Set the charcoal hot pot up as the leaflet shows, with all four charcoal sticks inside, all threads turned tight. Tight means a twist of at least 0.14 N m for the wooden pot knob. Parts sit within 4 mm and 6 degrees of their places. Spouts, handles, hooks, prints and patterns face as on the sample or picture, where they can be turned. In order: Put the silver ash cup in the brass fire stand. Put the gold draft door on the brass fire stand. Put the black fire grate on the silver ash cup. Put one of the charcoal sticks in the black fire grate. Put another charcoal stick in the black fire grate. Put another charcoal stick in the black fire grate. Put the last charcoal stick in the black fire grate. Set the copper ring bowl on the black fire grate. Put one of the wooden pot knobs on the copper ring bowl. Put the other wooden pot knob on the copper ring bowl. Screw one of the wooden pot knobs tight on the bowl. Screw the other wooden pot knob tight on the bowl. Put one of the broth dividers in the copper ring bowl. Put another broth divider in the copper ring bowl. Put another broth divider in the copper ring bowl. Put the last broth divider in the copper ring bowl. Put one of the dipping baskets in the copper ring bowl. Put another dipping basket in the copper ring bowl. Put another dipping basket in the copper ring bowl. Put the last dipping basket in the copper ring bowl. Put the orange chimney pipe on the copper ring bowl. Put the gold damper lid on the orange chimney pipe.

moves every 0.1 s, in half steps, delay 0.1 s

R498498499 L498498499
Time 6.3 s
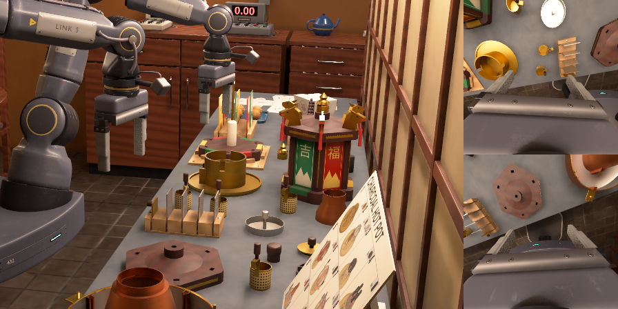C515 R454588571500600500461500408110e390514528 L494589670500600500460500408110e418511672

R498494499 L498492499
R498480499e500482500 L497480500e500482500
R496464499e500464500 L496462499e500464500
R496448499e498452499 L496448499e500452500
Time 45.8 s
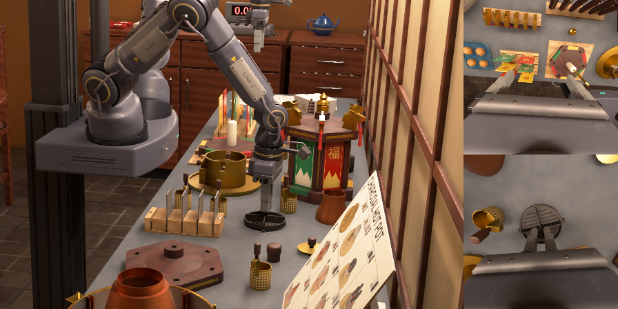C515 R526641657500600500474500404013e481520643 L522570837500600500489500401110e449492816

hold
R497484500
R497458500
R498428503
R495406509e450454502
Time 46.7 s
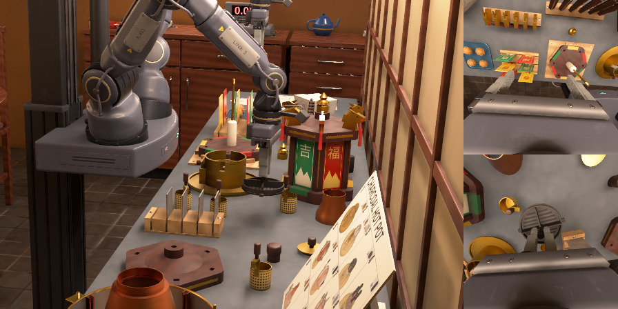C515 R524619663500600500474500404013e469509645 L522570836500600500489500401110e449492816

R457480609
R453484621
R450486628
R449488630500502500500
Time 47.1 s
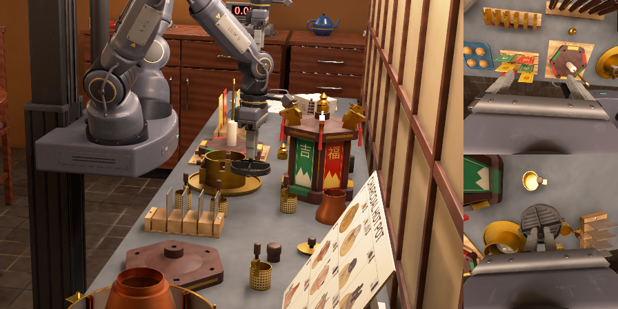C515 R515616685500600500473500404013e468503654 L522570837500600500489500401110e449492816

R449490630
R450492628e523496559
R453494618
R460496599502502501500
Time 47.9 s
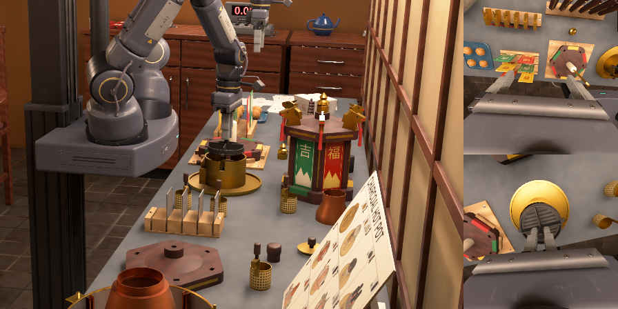C515 R500617725500600500471500404013e475501676 L522570837500600500489500401110e449492816

R497500500
hold
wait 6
R498498499
R500504497
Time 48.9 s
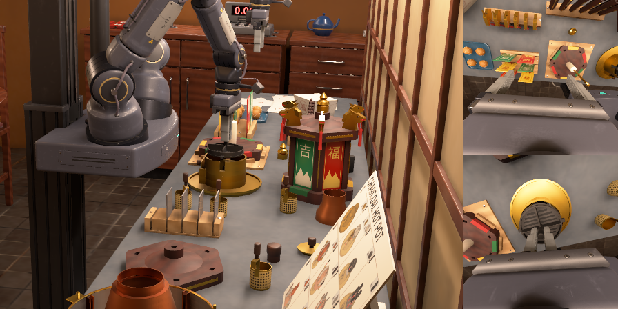C515 R500618726500600500471500404013e476502678 L522570837500600500489500401110e449492816

R500508497
R500508497
R498508499
R498508499
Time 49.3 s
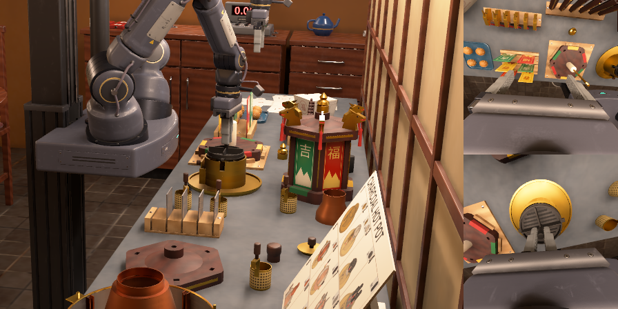C515 R500620726500600500471500404013e477502679 L522570837500600500489500401110e449492816

R497508498
R497508498
R498510499
R498510499
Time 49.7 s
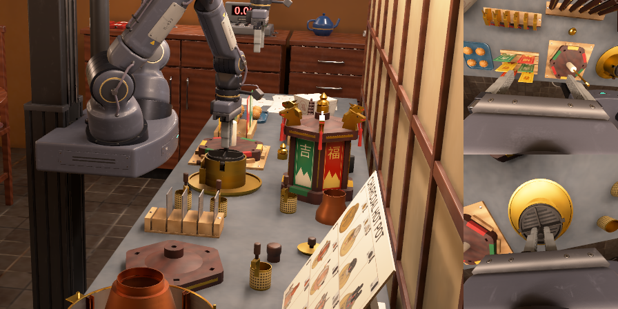C515 R500622726500600500471500404013e479503680 L522570837500600500489500401110e449492816

R498508499
R498508499
R498508499
R498508499
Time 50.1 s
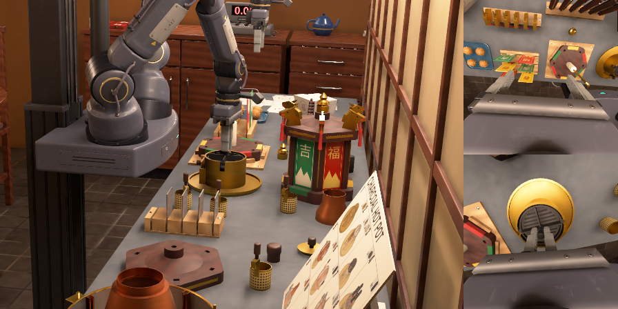C515 R500625726500600500471500404013e480504681 L522570837500600500489500401110e449492816

R497508498
R497506498
hold
hold
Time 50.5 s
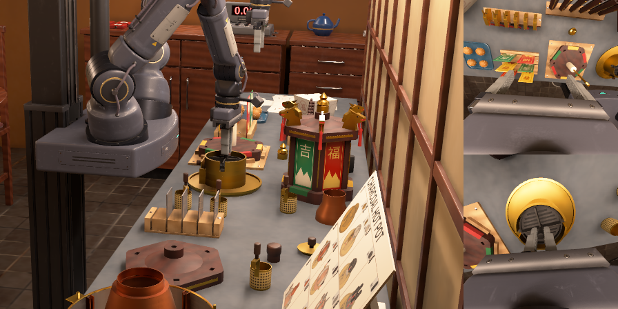C515 R500627726500600500471500404013e482505682 L522570837500600500489500401110e449492816

R498500499500500500531 L497498498500500500460
L498498499500500500460
L498498499500500500460
hold
L497498498500500500460
L497498498500500500460
L497498498500500500467
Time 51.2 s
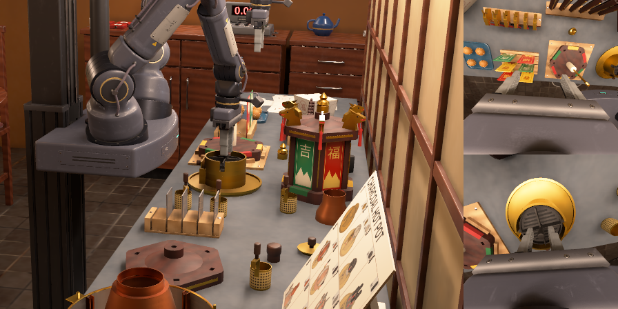C515 R500627726500600500471500404038e482506682 L522571837500600500489500401079e449492816

hold
hold
hold
R498488499 L506502489501506498500
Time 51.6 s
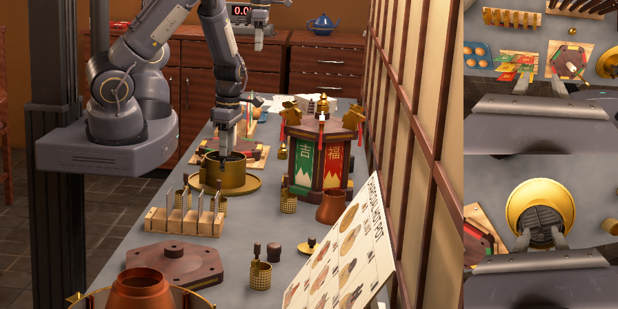C515 R500627726500600500471500404044e482506682 L522571837499600500489500401046e449492816

R498464499 L519508472501518498500
R497440495 L538518446500534500500
R494424485 L556530422500550500500
R490428467 L570536408500562500500
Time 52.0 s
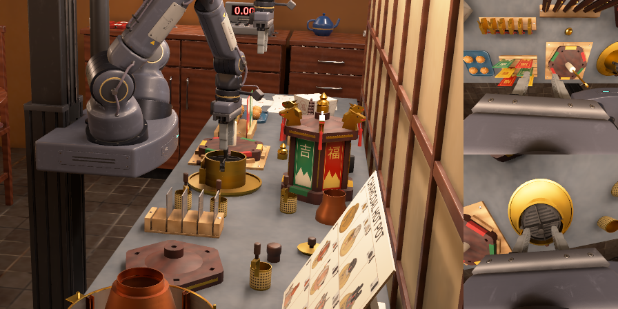C515 R500620726500600500471500404044e478503679 L526573831500600500476500403046e452492816

R484442439 L578540398500568500500
R477458413e430478430 L579540394501568498500
R471462391 L579540394501570498500
R470464380 L579538394498568499500
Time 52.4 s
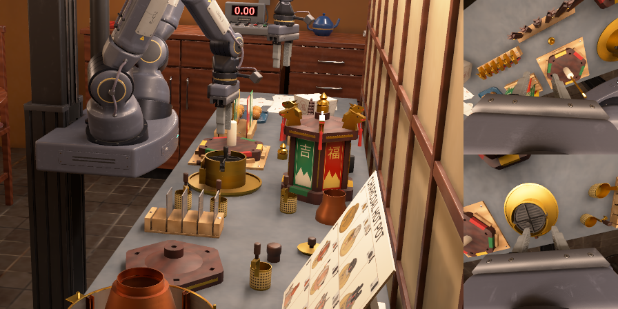C515 R497608714500600500471500404044e464496667 L542581811499600500435500424046e468496815

R469464374 L579540397498568499500
R468464373 L579542397498568499500
R468462373 L579542397500568497500
R468462373 L576540400500568497500
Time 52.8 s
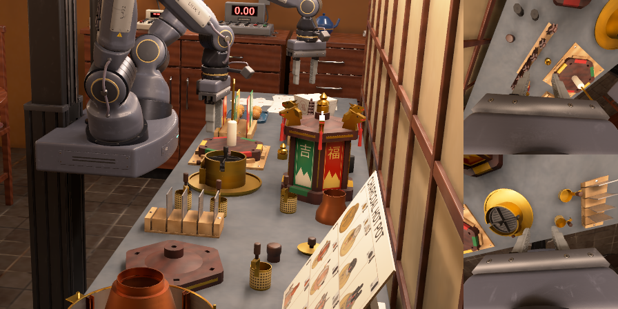C515 R492601689500600501471501404044e440492656 L559590790499600500407499464046e488505810

R469462374 L573538404501564498500
R470462377 L564542418500556500500
R472464381 L551550436498544499500
R474470398 L532562459498528499500
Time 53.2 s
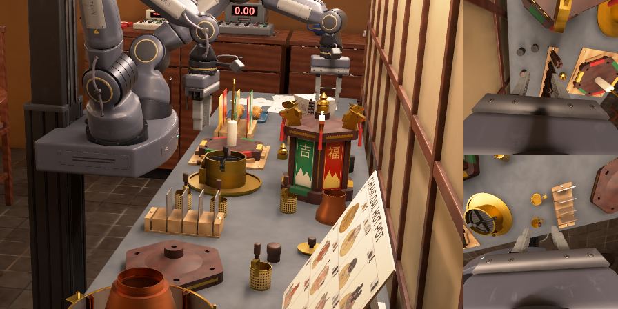C515 R485593663500600501471501404044e420490658 L574599770499600501400499509046e505519799

R479476423 L515576481500514497500
R488484450 L504584495
R495492478 L499588504
L498584503
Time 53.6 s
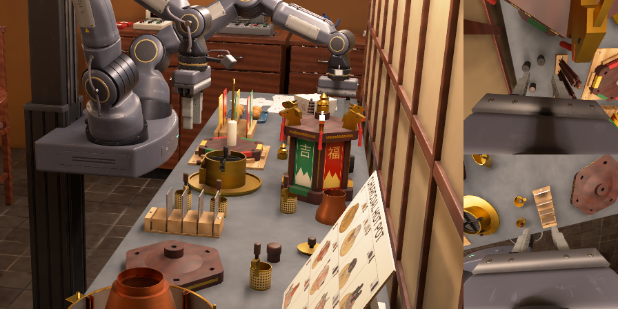C515 R481588647500600501471501404044e415490661 L579611764500600500403500523046e512528795

L499568502
L497548500
hold
L499504502
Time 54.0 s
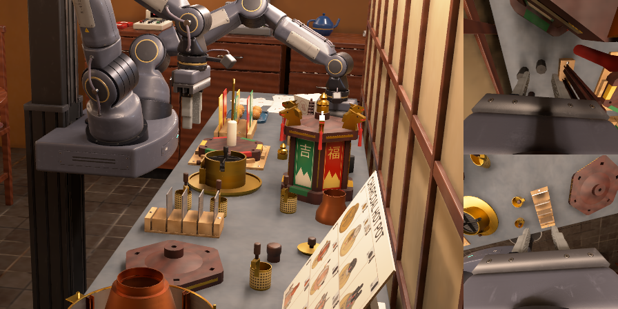C515 R481588645500600500471500404044e415490661 L579627764500600500403500523046e515534795

L499498502
hold
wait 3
L497496500
hold
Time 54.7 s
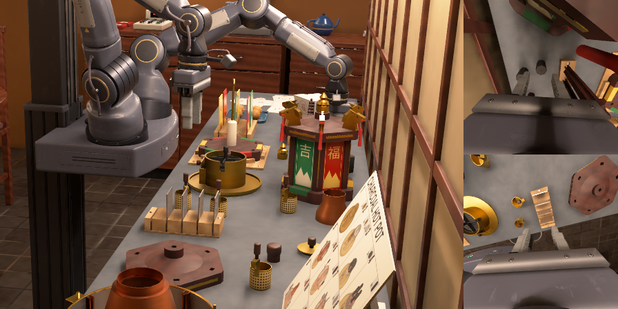C515 R481588645500600500471500404044e415490661 L579629764500600500403500522046e515535795

hold
hold
L496518502500502500500
L496538502499504502500
L496548502499504502500
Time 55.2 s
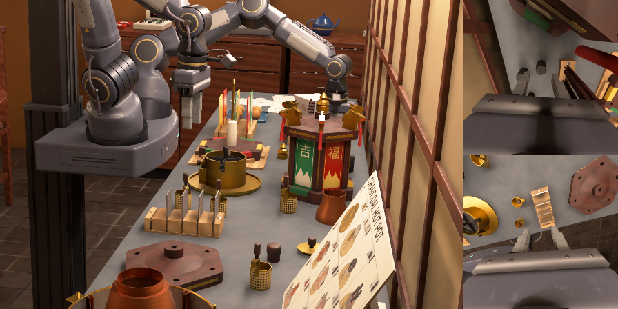C515 R481588645500600500471500404044e415490661 L578630764500600500403500523046e515535795

L499544502500502500500
R497498500 L499542502
L499536502
L499522502
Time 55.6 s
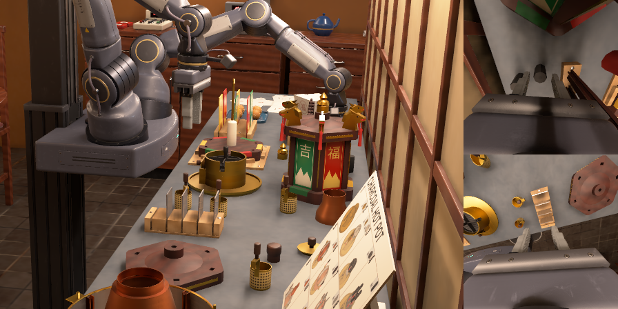C515 R481588645500600500471500404044e415490661 L578640764499600500403500525046e518541794

L499506502
hold
hold
L497498500500500500479
hold
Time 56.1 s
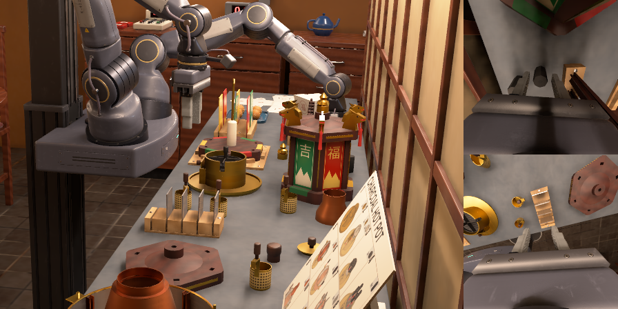C515 R481588645500600500471500404044e415490661 L578643765500600500403500525046e518543794

hold
hold
hold
hold
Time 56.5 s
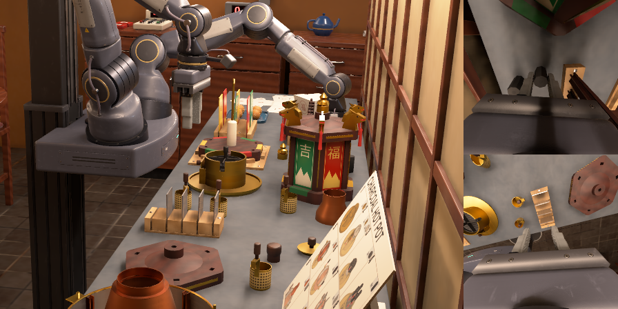C515 R481588645500600500471500404044e415490661 L578643765499600500403499525028e518543794

L499486502
L499464502
L498438499
L498416499
L497406500
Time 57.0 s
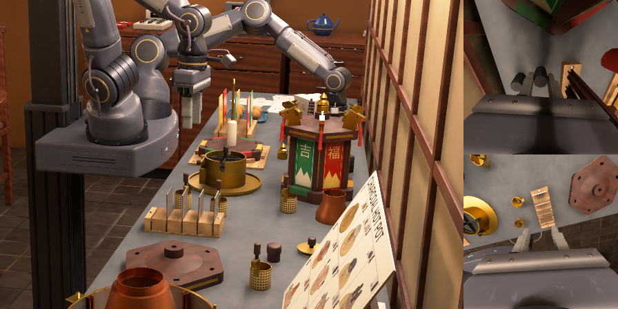C515 R481588645500600500471500404044e415490661 L578636765500600500403500525028e517539795

L497406500
L497398500
L496390499
L494380498
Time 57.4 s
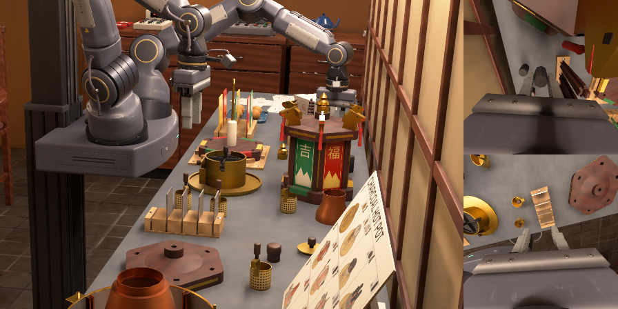C515 R481588645500600500471500404044e415490661 L578617765500600500403500525028e512529795

L494374498500498500500
L494380498
L492394497500498500500
L483414492500494500500
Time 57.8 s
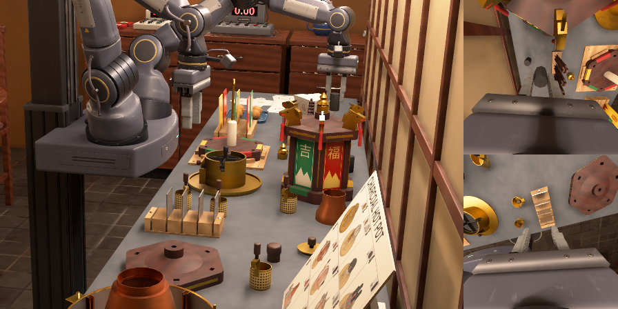C515 R481588645500600500471500404044e415490661 L577592764500600500403500524028e506520795

L467440484500488500500
L444460468500482500500
L422476457500474500500
L404486444500468500500e449452506
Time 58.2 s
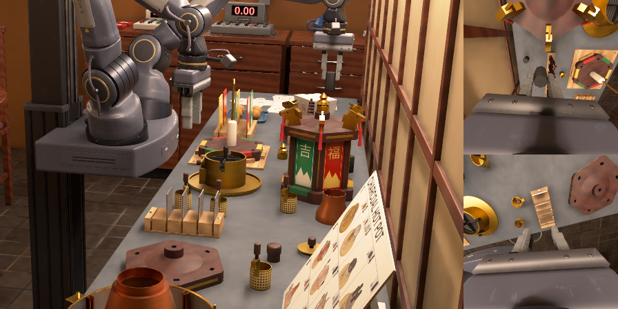C515 R481588645500600500471500404044e415490661 L571578760500600500401500516028e500513794

L393494439499462502500
L388500435499462502500
L387500434499460502500
L388508435500460500500
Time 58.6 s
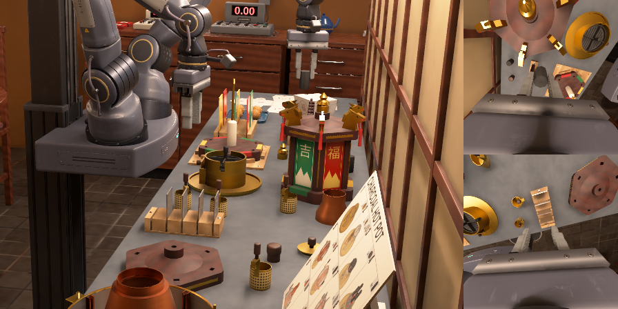C515 R481588645500600500471500404044e415490661 L553577750500600500400500495028e489503795

L391522437500462500500
L398546442499464502500
L407568447499468502500
L417584453499470502500
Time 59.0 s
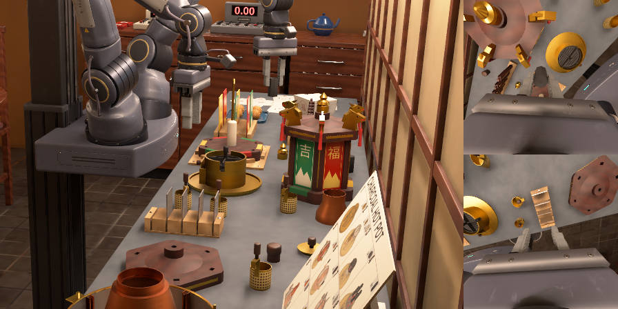C515 R481588645500600500471500404044e415490661 L528582734500600500406500465028e481497791

L419590454500472500500
L424584458500474500500
L430578463500476500500
L447568471497480500500
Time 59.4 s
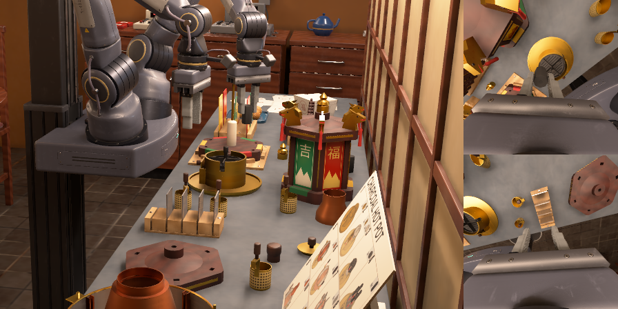C515 R481588645500600500471500404044e415490661 L513598726500600500414500449028e481497782

L470554484497488500500
L485538493
L493516499
hold
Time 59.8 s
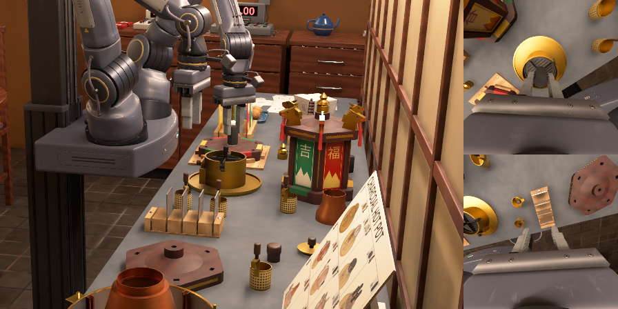C515 R481588645500600500471500404044e415490661 L504611720500600499421499439028e484499774

hold
hold
hold
L502508501503500500500
L502518501
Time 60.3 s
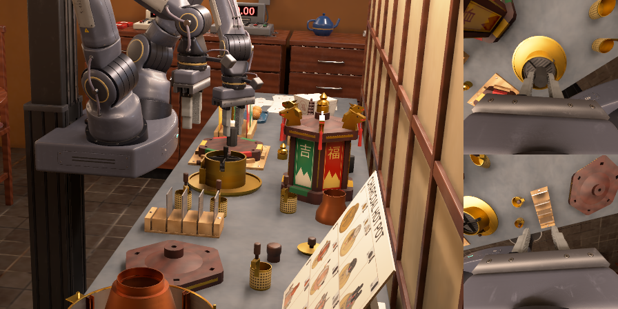C515 R481588645500600500471500404044e415490661 L504612720500600499421499439028e484499774

L502528501503500500500
L499534502
L498546503
L498552503
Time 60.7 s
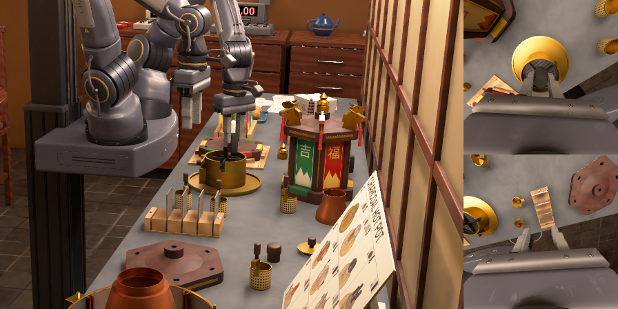C515 R481588645500600500471500404044e415490661 L504617720500600501421500439028e486502770

L499544502
L497532500
L499516502
hold
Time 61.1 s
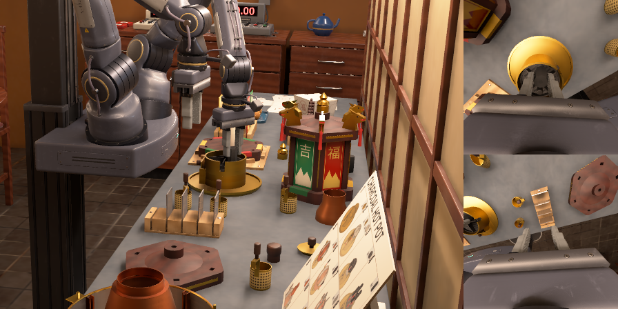C515 R481588645500600500471500404044e415490661 L504627720500600501421500439028e489506764

hold
L499500502500500500518
hold
hold
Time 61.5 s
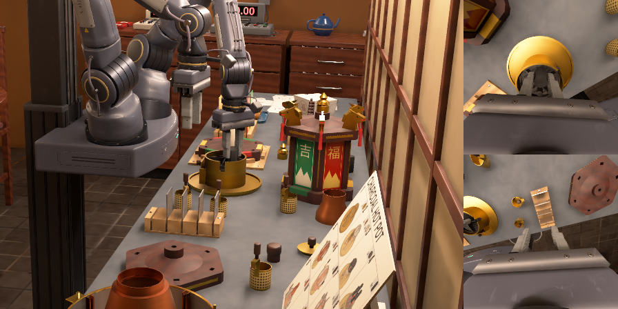C515 R481588645500600500471500404044e415490661 L504627720500600501421500439028e490506764

hold
hold
hold
L498486503
L499462502
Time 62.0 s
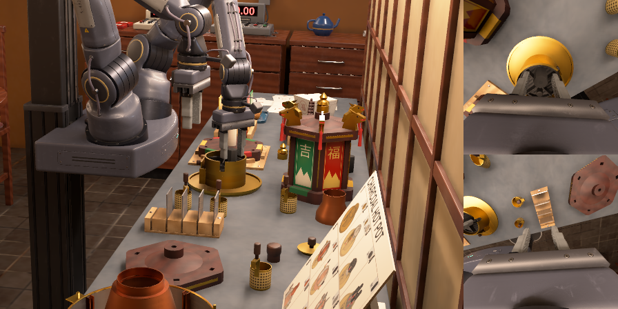C515 R481588645500600500471500404044e415490661 L504628720500600501421500439046e490506764

L502436504
L508416506
L522406515498504499500
L546402526495508496500
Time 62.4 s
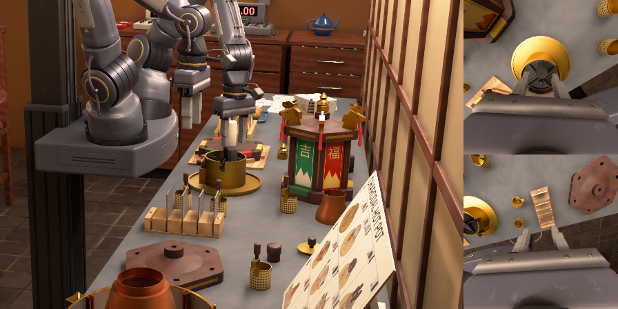C515 R481588645500600500471500404044e415490661 L505616721500600501421500439046e486501771

L566402536494512495500
L576402542492514497500
L581408546491514495500
L587422548492514494500
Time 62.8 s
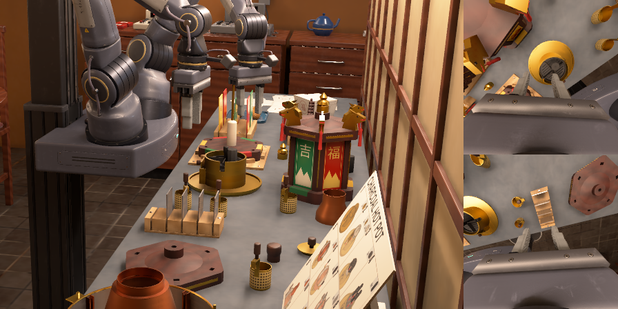C515 R481588645500600500471500404044e415490661 L517596727502600497416500445046e481497786

L593448550492516494500
L603472556489518494500
L611490562487520494500
L616498563487520494500
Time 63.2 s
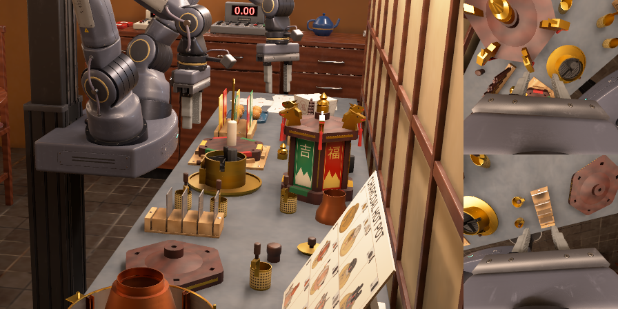C515 R481588645500600500471500404044e415490661 L534585736505599491411500453046e482498795

L614498562488520493500
L616498563488520493500
L605498557489518494500
L593500550490516497500
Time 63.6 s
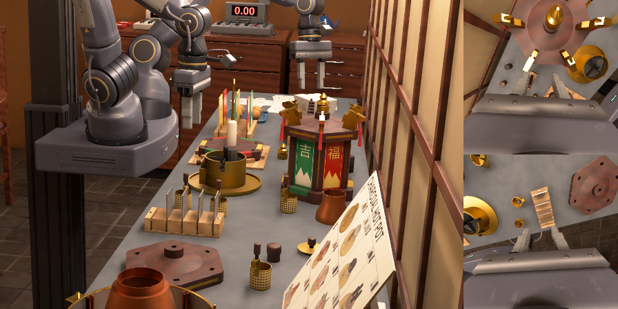C515 R481588645500600500471500404044e415490661 L561584750507598479405500468046e492506801

L570510537492512497500
L550528527494510498500
L538554520494508498500
L538582523494506498500
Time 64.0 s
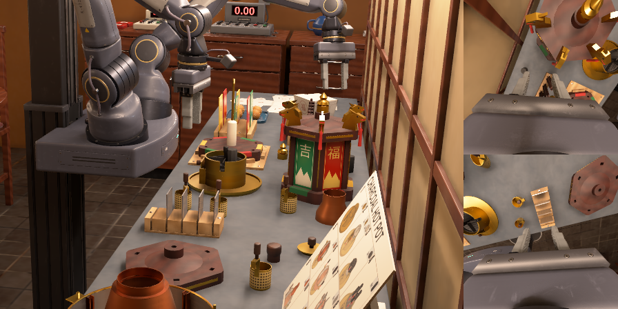C515 R481588645500600500471500404044e415490661 L576586758506596473403500477046e502516803

L540602524495506496500
L544614525497508498500
L546616526496508499500
L544610525494508498500
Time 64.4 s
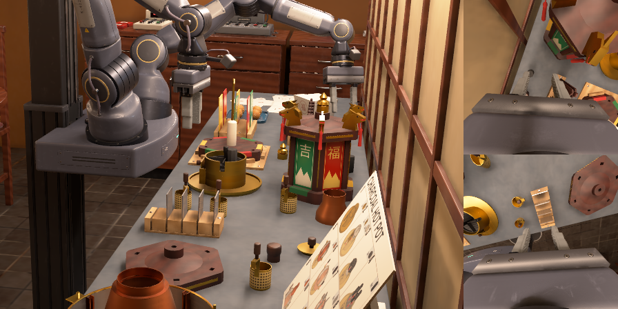C515 R481588645500600500471500404044e415490661 L584603763505595469402500482046e511529804

L534594519
L519572512498504499500
L508542506498502499500
L502518501
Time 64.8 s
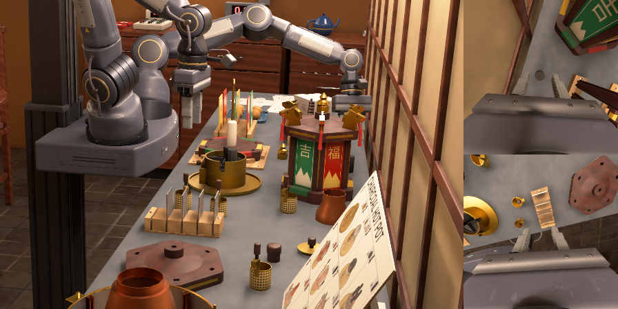C515 R481588646500600500471500404044e415490661 L593625767504594466401500487046e518546804

L500502500
hold
hold
hold
L496516499500498500500
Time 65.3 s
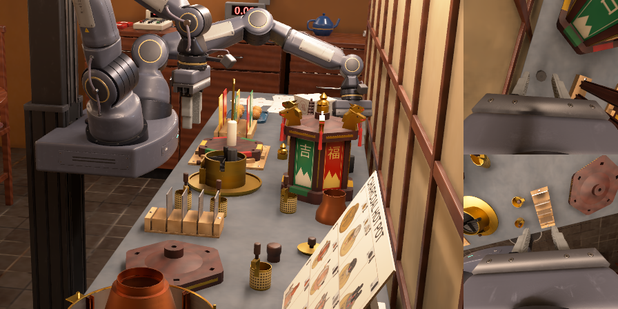C515 R481588645500600500471500404044e415490661 L593629768504594466401500488046e519548804

L493534499500496500500
L493546499502496501500
L496544502
L497542500
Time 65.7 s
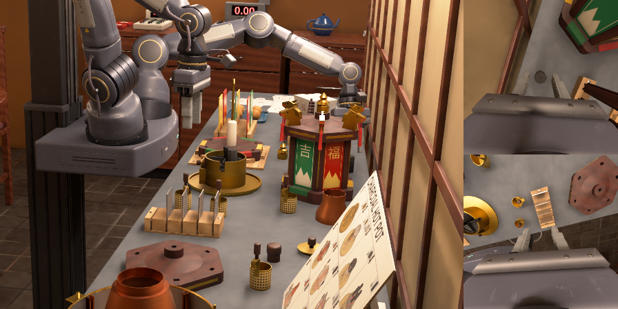C515 R481588645500600500471500404044e415490661 L593636767504594466401499485046e519550804

L499534502
L499520502
hold
hold
